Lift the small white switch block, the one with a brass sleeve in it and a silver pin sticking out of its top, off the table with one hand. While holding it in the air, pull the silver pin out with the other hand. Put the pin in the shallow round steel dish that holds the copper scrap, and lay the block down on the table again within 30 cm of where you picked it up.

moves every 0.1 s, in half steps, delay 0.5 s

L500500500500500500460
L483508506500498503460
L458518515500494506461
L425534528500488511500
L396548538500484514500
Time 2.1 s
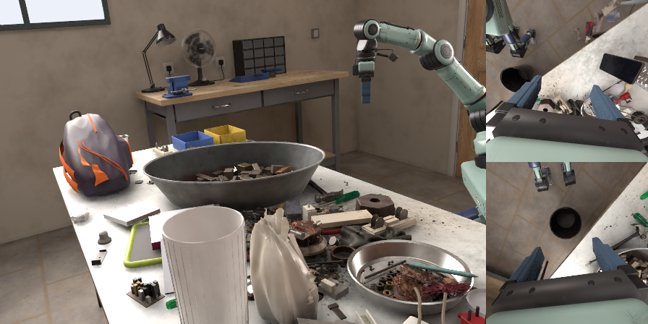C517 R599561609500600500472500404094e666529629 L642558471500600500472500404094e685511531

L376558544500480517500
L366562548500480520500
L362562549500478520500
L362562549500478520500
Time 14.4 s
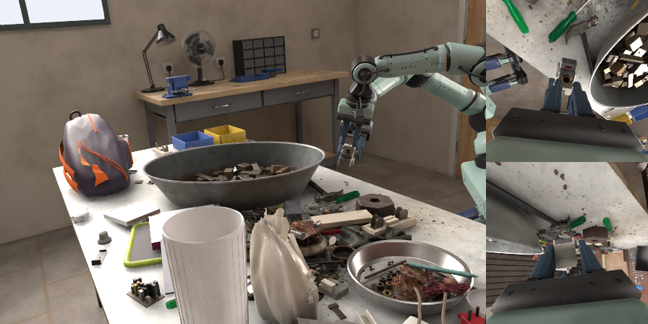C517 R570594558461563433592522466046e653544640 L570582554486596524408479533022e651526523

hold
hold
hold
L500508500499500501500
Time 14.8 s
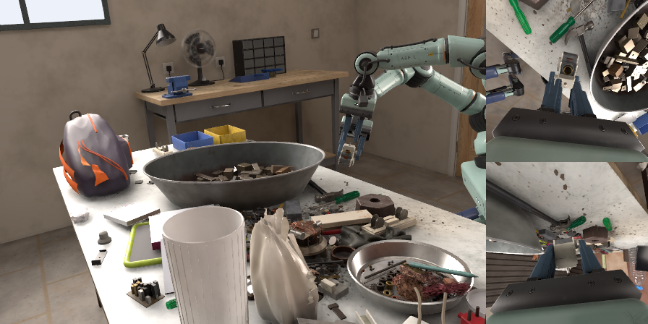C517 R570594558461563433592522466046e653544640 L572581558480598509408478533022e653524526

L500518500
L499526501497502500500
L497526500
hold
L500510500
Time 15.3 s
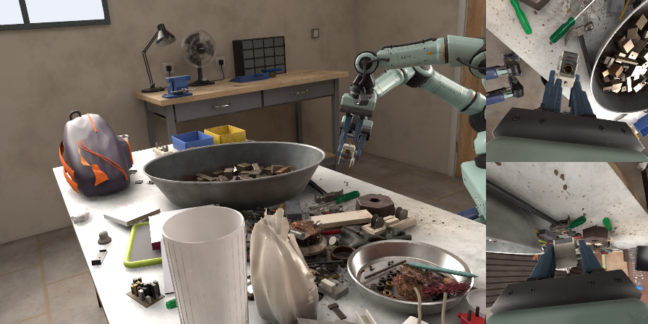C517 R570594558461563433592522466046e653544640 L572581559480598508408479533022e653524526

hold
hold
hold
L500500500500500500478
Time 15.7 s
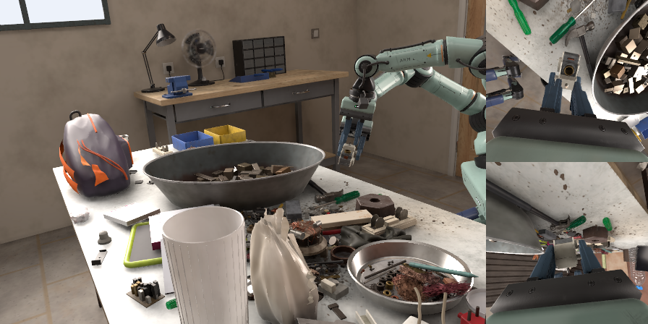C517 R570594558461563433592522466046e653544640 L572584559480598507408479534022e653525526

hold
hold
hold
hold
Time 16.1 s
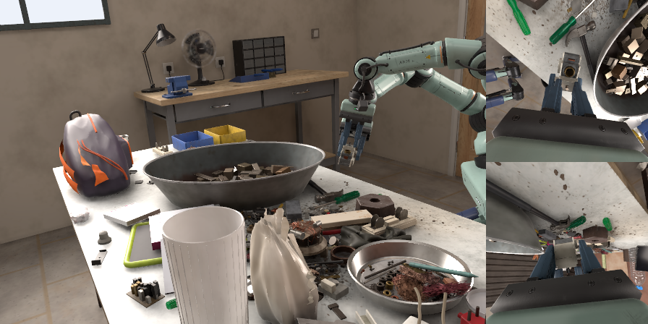C517 R570594558461563433592522466046e653544640 L572586559480598507409479535022e652525526

L500494500
L501490499
L503484500
L504482499501494501500
L503484500507466499500
L503486500513434496500
L501490501520406494500
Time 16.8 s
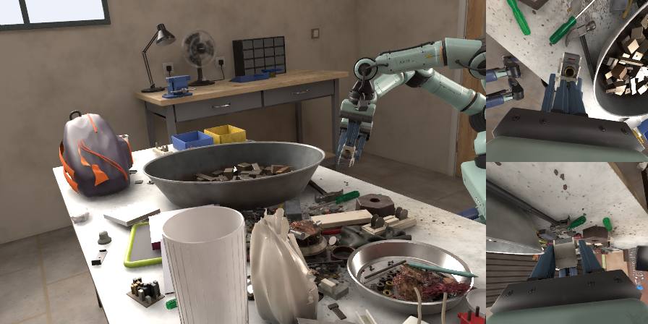C517 R570594558461563433592522466046e653544640 L572586559480598507409479535005e652525526

L501490501521394493500
L503490500524390493500
L503490500523394491500
L501490499517420494500
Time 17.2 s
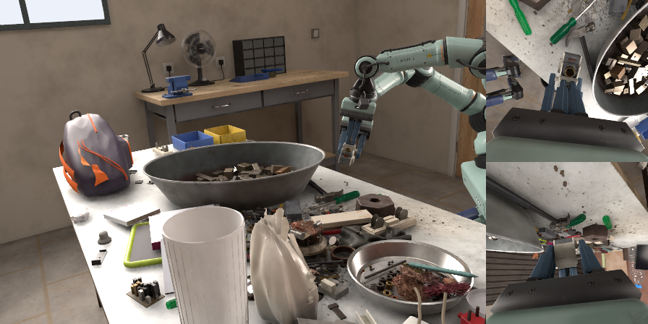C517 R570592558460562432592522467046e654544641 L572584558480598507407479531005e653524526

L503490500508460497500
L503490500496520501500
L503490500486572506500
L503490500477610509500
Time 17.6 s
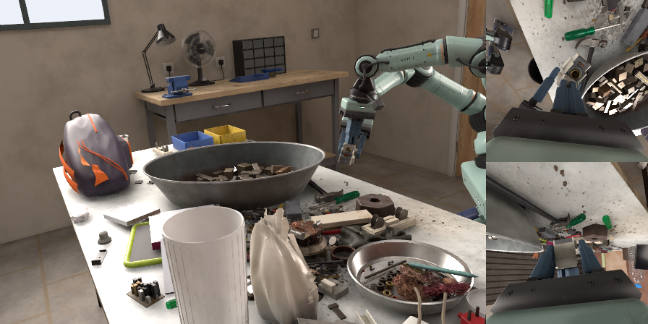C517 R570592558460562432592522467046e654544641 L572584559480598507406482472005e653524527

L500490500473626510500
L500492500472632509500
L500492500472634509500
L501492499472636509500e498504490
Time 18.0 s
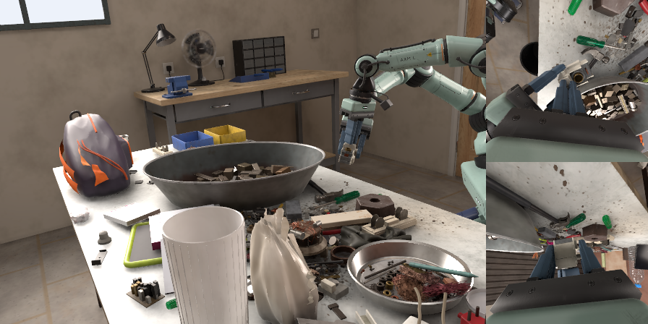C517 R570592558460562432592522467046e654544641 L572584558480598507414486451005e653524527

L503492500473636510500
L503492500473636510500
L501492501475628509500
L501492501480594506500
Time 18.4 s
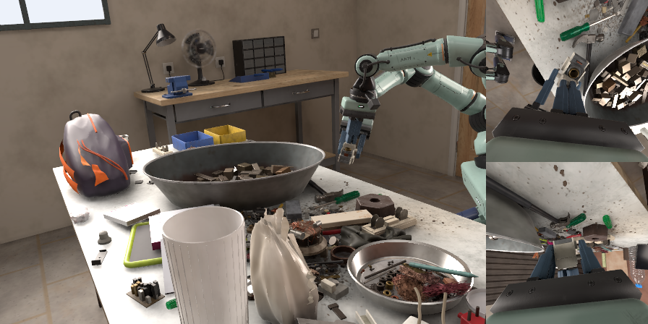C517 R570592558460562432591522466045e654544641 L572583559480598507403479510005e653524527

L501490501490550504500
L503488500503484500500
L503490500516430496500
L503490500521390493500
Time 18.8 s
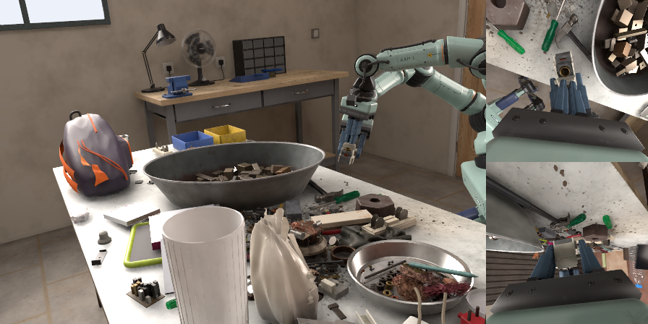C517 R570592558460562433592522466045e654543641 L572583558480598507436482574005e653524526

L500492500525372491500
L500492500528366491500
L500492500528366491500
L501492499528366491500
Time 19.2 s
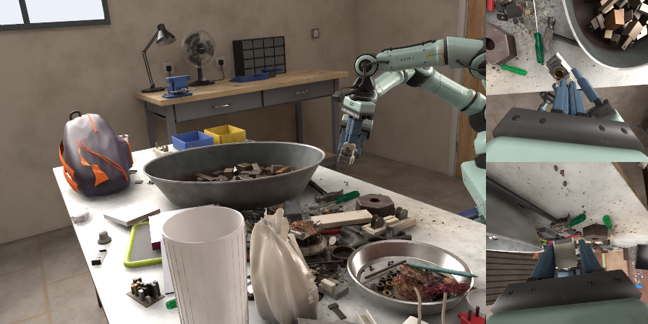C517 R570592558460562432592522466045e654543641 L572583558480598507464486592005e653524525

L501492499527366490500
L501494499527366490500
R499510504 L501494499525374491500
L501494499517406494500
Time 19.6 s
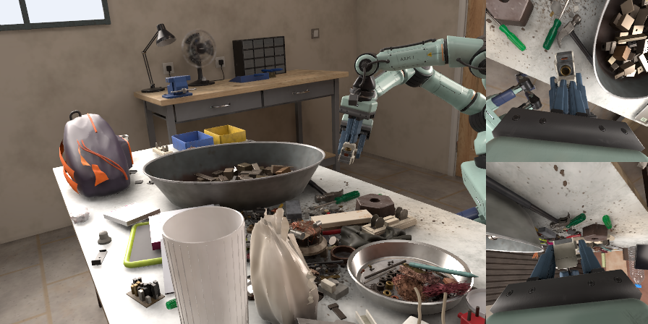C517 R570592558460562432592522467045e654544641 L572583559480598507419480556005e653524526

hold
L501496499504478499500
hold
hold
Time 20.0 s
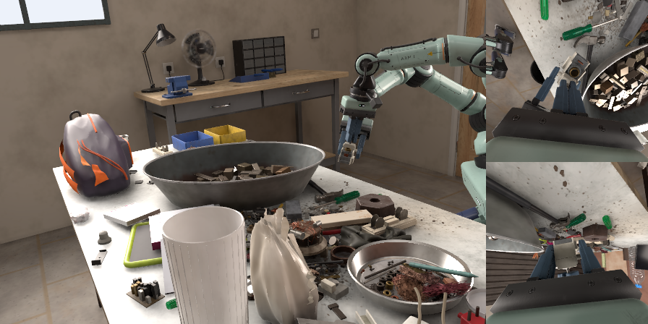C517 R570593558460562432592522466045e654544641 L572582559480598507403481485005e654524527

hold
L504482499
L507466496
L513442496
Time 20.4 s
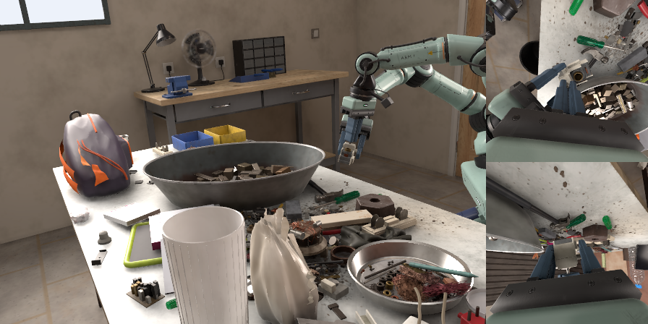C517 R570593558460562433592522466045e654544641 L572582559480598507417486446005e654523528

L515430487499500501500
L511446455500488503500
L503470417500474506500
L496502378500462508500
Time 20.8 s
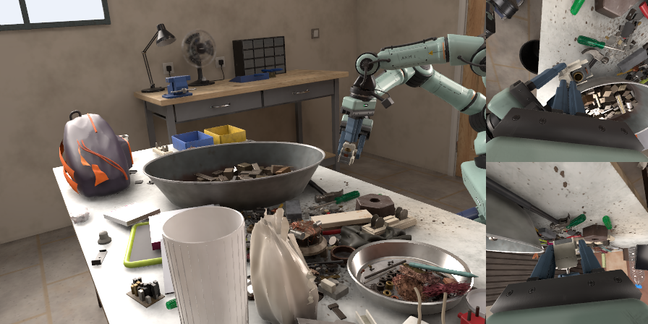C517 R570593558460562433592522466045e654544641 L572582559480598507417487446005e654523528

L492522363502456510500
L489534354502454513500
L489538352502454513500
L489538349502452513500
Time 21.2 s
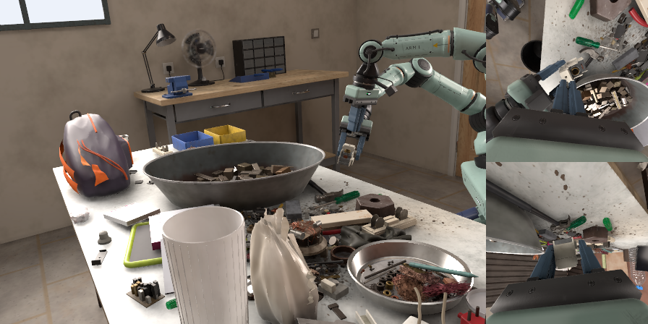C517 R570594558461563433592522466045e653544640 L574572555478597506419486444005e659520528

L489538349502452513500
L489540349502452513500
L489540349502452513500
L490540350502452513500
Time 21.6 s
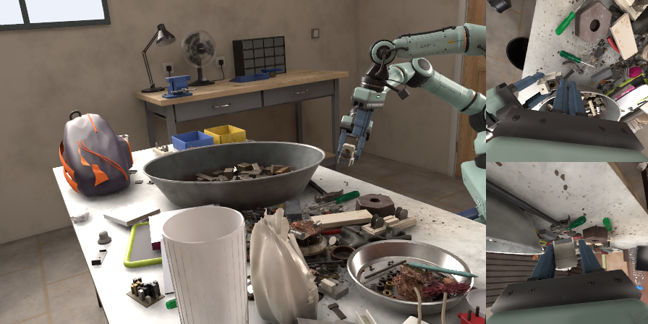C517 R570594558461563433592522466045e653544641 L573574537473596502432483428005e663519527

L490538350502452513500
L490538350502454513500
R500502500 L490540350502454513500
R497518500497500494500 L490540350502454513500e467538454
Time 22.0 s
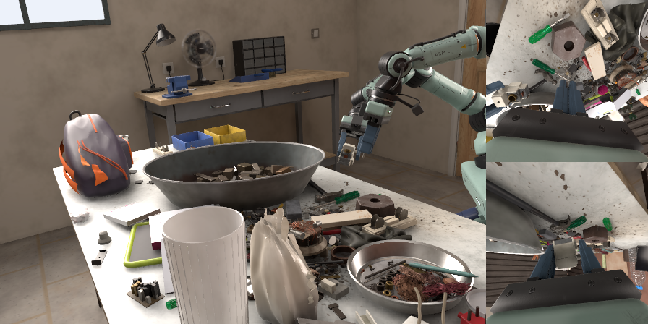C517 R570594558461563433592522466045e653544641 L571580514467594496454480413005e665518525

R497536500496500487500 L490540350502452513500
R496552501494500483500 L490538347500452514500
R494556500493500482500 L490538350500452514500
R493558501493500482500 L490538353500454514500
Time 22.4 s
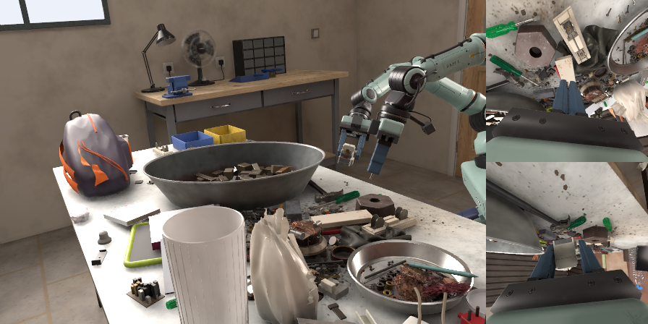C517 R570594558461563433592522466045e653544641 L569587487462592487482479404005e660522520

R493560501494500480500 L493536361502456513500
R494558503494500480500 L493532381502462510500
R496552501494500483500 L496524407501470507500
R497536503496500487500 L497514443499482504500
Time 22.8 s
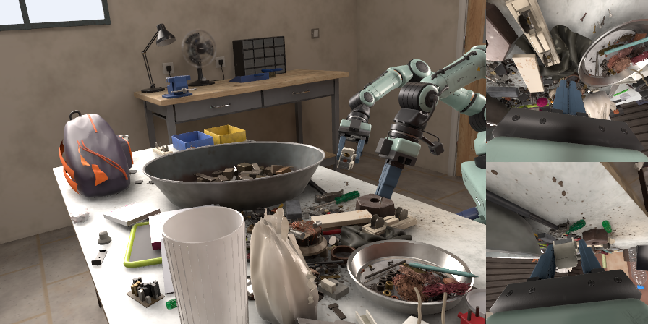C517 R570599558465564432593515466045e650548641 L567593464461589478509480403005e654530512

hold
L500502492
R500502500
hold
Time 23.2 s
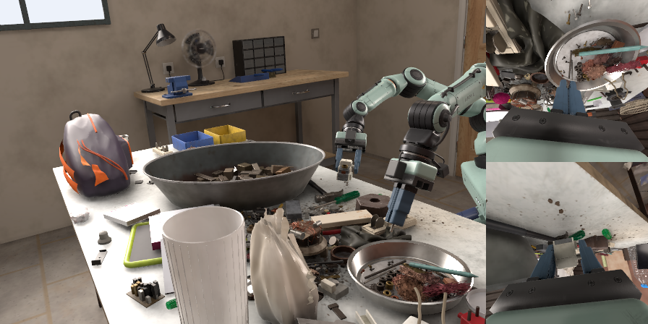C517 R569607559470565430594506466045e647554640 L566598444461587470530482407005e650538505

hold
L503524503501500501500
L506548506
L507570507
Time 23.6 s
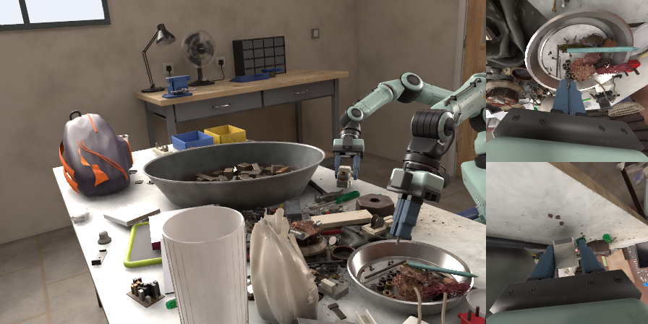C517 R568612559474565429594500466045e646558640 L566600437462586467538482409005e647543502

L506574508503500500500
L503568506
L503554503
L501536501
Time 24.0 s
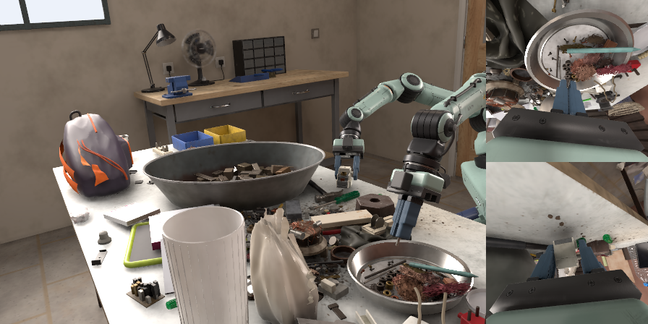C517 R568612559474565429594500466045e645558640 L566603438462586467538482409005e647543502

hold
hold
L500502500
hold
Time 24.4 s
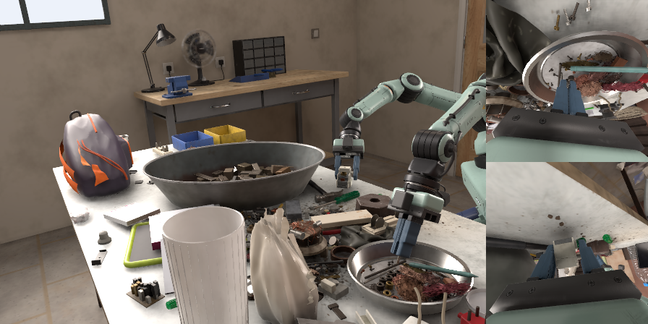C517 R568612559474565429594500466045e645558640 L567613438462587468538483409005e647543502

hold
L500500500500500500518
hold
hold
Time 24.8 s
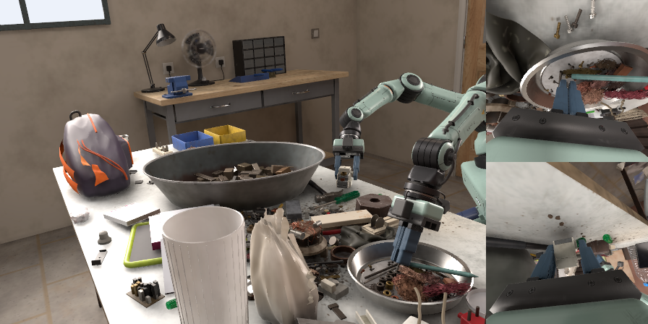C517 R568612559474565429594500466045e646558640 L567616439462587468538483409005e647544501

hold
hold
hold
L500488500
L501466501
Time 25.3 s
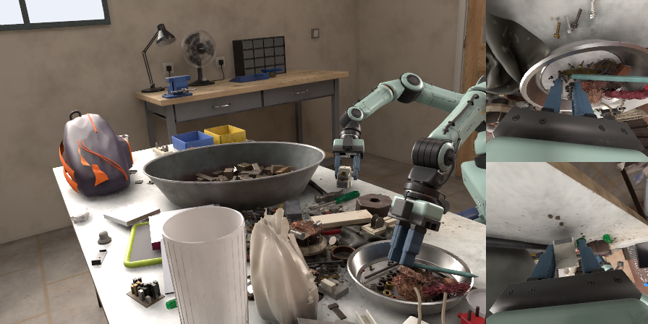C517 R568612559474565429594500466045e646558640 L567616439462587468538483409023e646545501

R500506500 L503434503500500500540
R500516500499500501500 L509406508
R500526497 L514388511
R500532497497500500500 L519384515
R500528497497500500500 L517394514
